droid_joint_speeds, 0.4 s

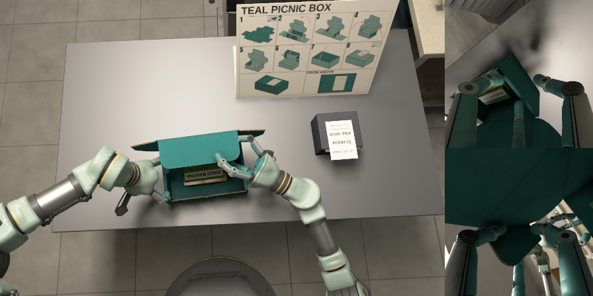R joints 20 20 -20 92 -77 43 -21, 572 -50 191, 52 84 17, -78 54 -32, 48, tips 0 -32 146, 27 16 146, -28 16 147. L joints 82 37 -97 94 -110 76 124, 517 129 90, 0 -28 -96, 0 96 -28, 57, tips 0 37 146, 31 -19 146, -32 -18 146. Torso joints 463. Base. Camera 362 -37 1016, 25 -1 -97, -6 -100 0

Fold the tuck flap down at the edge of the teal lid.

[0.01, 0.05, -0.05, 0.07, 0.01, -0.10, 0.61, 0.66, 0.000, 0.000, 0.000, 0.000, 0.000, 0.000, 0.000, 0.000, 0.000, 0.00, 0.00, 0.00, 0.00, 0.00, 0.00, 0.00, 0.59, 0.000, 0.000, 0.000, 0.003, 0.002, 0.003, 0.000, 0.000, 0.000, 0.001, 0.000, 0.000, 0.000]
